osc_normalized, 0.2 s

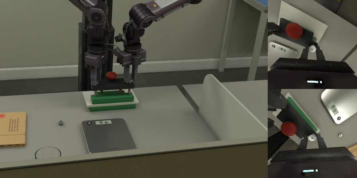R 409 -99 130, 0 0 -100, 82 -57 0, 33. L 409 41 130, -1 0 -100, -35 94 0, 24. Base. Camera 1963 -413 917, -85 26 -46, 26 96 7

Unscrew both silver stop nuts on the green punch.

[0.000, 0.000, 0.000, 0.000, 0.000, 0.000, 0.41, 0.000, 0.000, 0.000, 0.000, 0.000, 0.000, 0.28, 0.000, 0.000, 0.000]
